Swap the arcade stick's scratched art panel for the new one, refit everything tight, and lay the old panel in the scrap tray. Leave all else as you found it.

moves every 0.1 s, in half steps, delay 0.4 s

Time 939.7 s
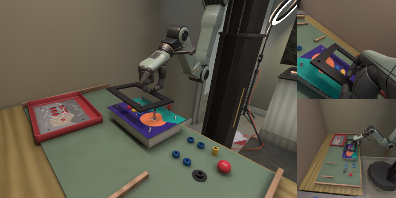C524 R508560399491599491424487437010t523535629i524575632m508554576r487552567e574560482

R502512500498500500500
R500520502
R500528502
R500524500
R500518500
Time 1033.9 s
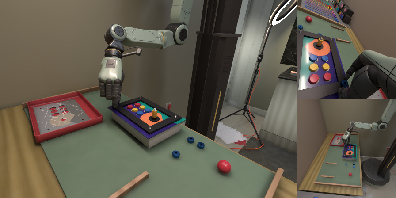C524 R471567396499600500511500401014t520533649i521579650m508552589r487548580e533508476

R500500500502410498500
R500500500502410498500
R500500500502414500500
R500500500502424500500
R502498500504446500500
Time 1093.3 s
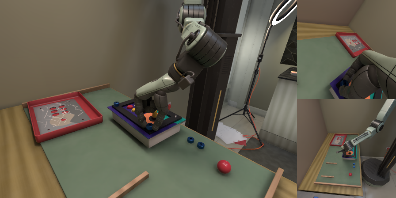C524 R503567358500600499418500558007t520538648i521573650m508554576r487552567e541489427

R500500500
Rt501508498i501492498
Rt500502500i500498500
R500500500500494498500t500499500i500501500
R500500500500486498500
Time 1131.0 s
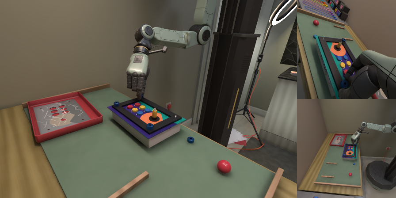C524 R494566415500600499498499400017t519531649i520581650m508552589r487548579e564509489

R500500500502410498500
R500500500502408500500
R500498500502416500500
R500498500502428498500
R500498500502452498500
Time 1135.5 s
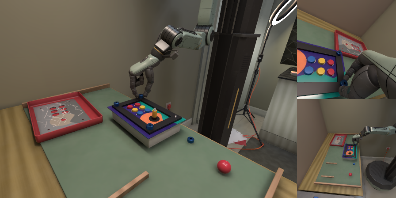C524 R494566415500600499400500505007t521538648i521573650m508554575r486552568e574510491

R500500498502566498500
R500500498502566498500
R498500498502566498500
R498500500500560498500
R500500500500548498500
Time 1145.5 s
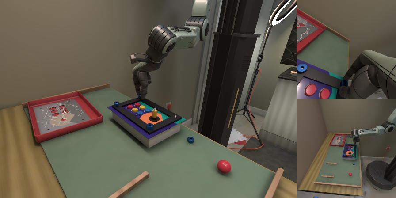C524 R494567415500600500453500588008t519537648i521574650m508555576r487552568e558502463

R502500500498418500500t500496500i500503500
R502500502498418502500t500498500
R500500502498426502500i499502500m500498504r500498504
R500502500498432502500m500499504r500497508
R500502500498434502500m500499509r500497508
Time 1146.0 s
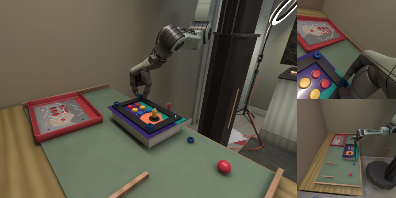C524 R494566415501600500411501546013t519534649i521577650m508555576r487552568e567508478

R500500500498440500500m500500505r500498507
R500498500498446500500m500500503r500499505
R500500500498448500500m500500503
R500502502498448500500
R500500500498448500500
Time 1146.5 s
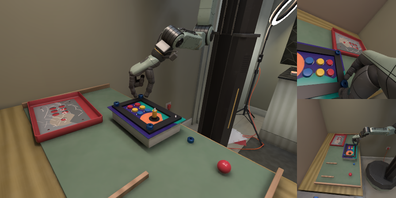C524 R494566415500600500403500478014t519533648i520579650m508553584r487548577e576510493

R500500500500450500500m500500503
R500500500500450500500
R500500500500450500500
R498500502500450500500m499500502
R498500502500448500500
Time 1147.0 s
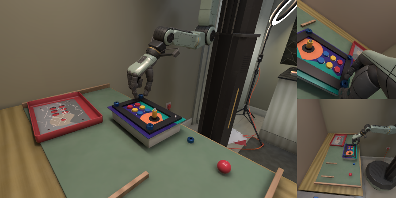C524 R494566415500600500425500434014t519533648i520579650m508552588r487548579e578510496

R500500500500446500500
R500500500500446500500
R500500500500444498500
R500500500500436498500
R498500500500430500500
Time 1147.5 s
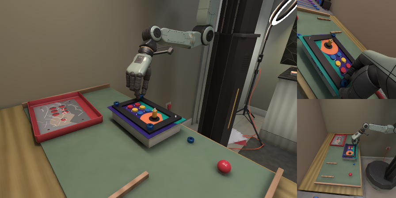C524 R494566415500600500462500408014t519533648i520579650m508552590r487548579e573510493

R498500500500426500500
R500500500502420498500
R500500500502414498500
R498500500502410500500
R500500500502410500500
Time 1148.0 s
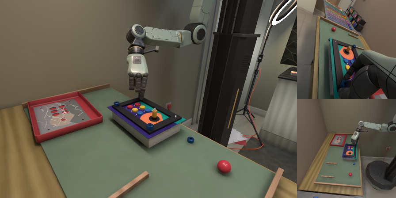C524 R494566415499600499524500403014t519533648i520579650m508552590r487548579e558507485

R500500500502414498500
R500498500502424498500
R500498500504446500500
R502500500504476500500
R502500502502494500500
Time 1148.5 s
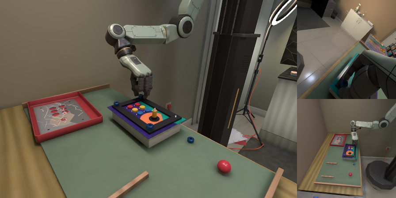C524 R494567415500600499588500453014t519533648i520579650m508552590r487548579e537498471

R500500502
hold
Rt500503500i500496500
Rt500505500i501494500
R500500500500502500500i501494500
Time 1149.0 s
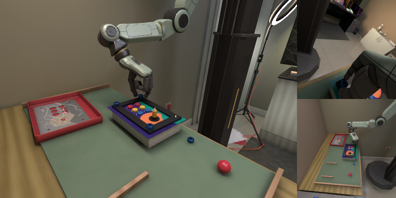C524 R494566415500600500597500476014t519533648i520579650m508552590r487548579e532494465

R500500500500504500500t500504500
R500500502500506500500t500501500i500496499
R500500502500510500500t501505498i501492497m500500498r500500499
R500500500500516500500t502510497i502487496m501499496r500500496
R500500500500524502500t502512497i502486496
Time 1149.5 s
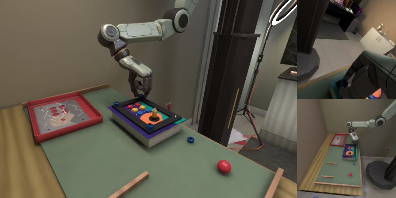C524 R494566415500600500597500474008t519537649i521575651m507552590r487548579e533494465

R498498500500534502500t502512497m500500496r500500496
R498500500500544500500m500500496r500500497
R498500500500554500500m500500496r500500497
R500500502500562500500m500500496r500501497
R500500502498564500500m500500496r500501497
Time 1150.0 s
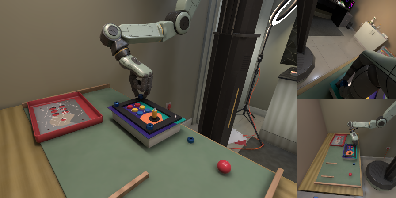C524 R494566415500600500590500456006t519538648i521573650m508552586r487548575e536497470

R500500500498566502500
R500500502500566502500m500500496r500501497
R500500502500566500500
R500500500500566500500
R500500500500566502500m500501498r500502498
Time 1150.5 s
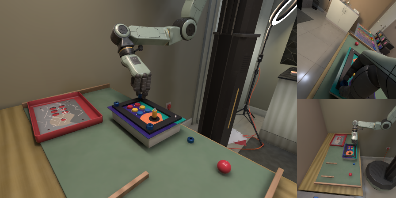C524 R494566415500600500545500411006t519538648i521573650m508552580r487549571e549505480

R500500502500564502500
R500500502500564502500
R500500502500564502500
R500500502500558502500
R500500502500554502500
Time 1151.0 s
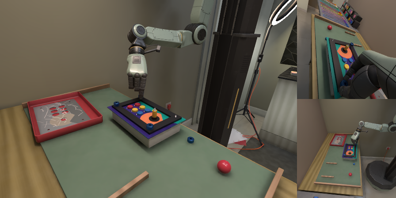C524 R494566415501600500483500401007t520538648i521573650m508553576r487552567e566509489

R500500502500552502500
R500500500500550502500
R502500500502548500500
R502500500502548500500
R500500500500550500500
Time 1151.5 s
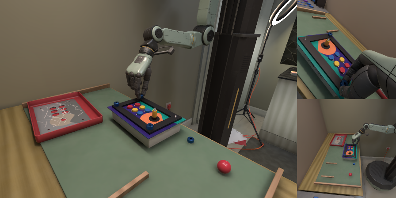C524 R494566415500600500434500425007t520538648i521573650m508553576r487552567e577510495

R500500502500552500500
R500500502500552500500
R500500500500556500500
R500500500502560500500
R500500500502562500500
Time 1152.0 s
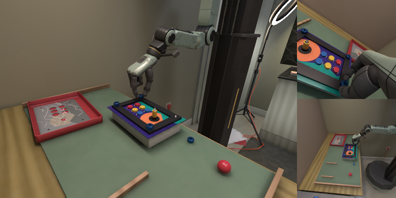C524 R494566415500600500409500460007t520538648i521573650m508553576r487552567e578510496

R500500500500564500500
R500500500500566500500
R500500500502566500500
R500500500502564498500
R500500500500564498500
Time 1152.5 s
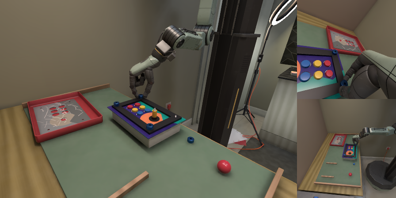C524 R494566415500600499401500516007t520538648i521573650m508553576r487552567e572509487

R500500500500566498500
R500500500502564498500
R500500498502554500500
R500500498500542500500
R500498500500524498500
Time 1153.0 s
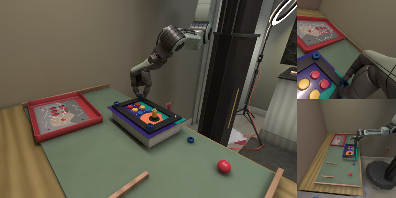C524 R494567415500600499435500576007t520538648i521573650m508553576r487552567e563506471

hold
hold
R500500500500498500500t501509498i502490497m500501500
R500500500500494500500t500503499i500496499
R500500500500486500500t500499500i500501500m500499500
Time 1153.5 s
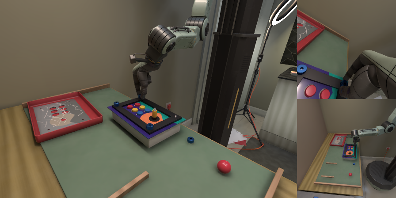C524 R494566415500600500457500590007t519538648i521573650m508553576r487552567e557502462

R500500500500478500500m500499500
R500500500500460500500t500499500i500501500
R500500500498440500500t500499500
R502500500498426500500t500497500i500502500
R502500502498418500500t500496500i499504500
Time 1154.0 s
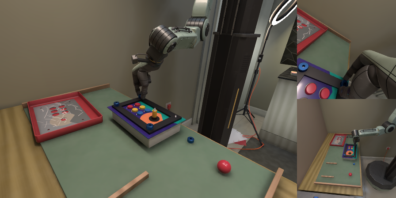C524 R494566415500600500448500585009t520536649i521575651m508553576r487552567e558503464

R500500502498418502500t500498500i499504499
R500500500498426502500m500500502r500499502
R500500500498432502500t500501500m500497505r500497507
R500500500498434502500m500498509r500497509
R500500500498440500500i500499500m500500506r500498508
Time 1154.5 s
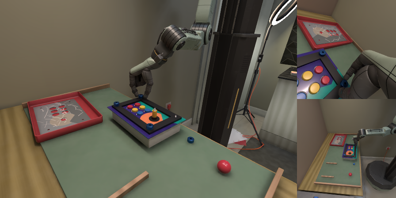C524 R494567415501600500403501526014t519533648i520579650m508553576r487552567e569509482

R500500500498446500500m500501504r500499506
R500500500498448500500m500500503
R500500502500448500500m500500503
R498500500498448500500r500500501
R500500500498450500500m499500503
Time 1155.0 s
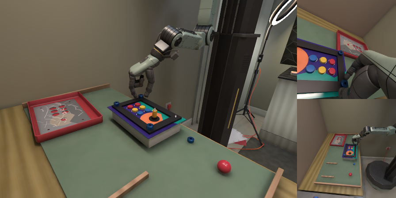C524 R494566415500600500404500473013t519533649i520579650m508552584r487548577e576510494

R500500502500450500500m499501503
R500500500500450500500
R500500500500450500500
R500500500500448500500m500501501
R498500500500446500500
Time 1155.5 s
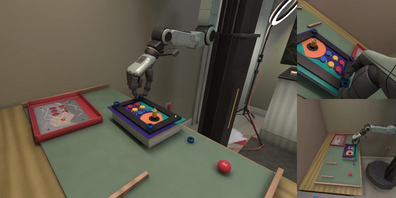C524 R494566415500600500428500430013t519533649i520579650m508551588r487548579e578510496

R498500500500446500500
R500500500500442498500
R500500500500436498500
R498500502500432500500
R498500500500426500500
